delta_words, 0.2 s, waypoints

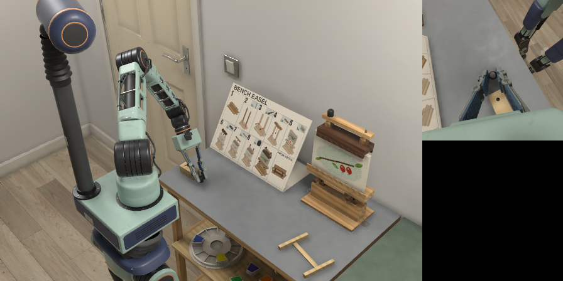R -97 1308 1581, 31 81 -50, -84 0 -54, 21. Base. Camera 1350, -2 58 81, 100 4 0

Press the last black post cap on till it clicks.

R right 11 up 37 near 5 tipaway 0 close 21 B499500500
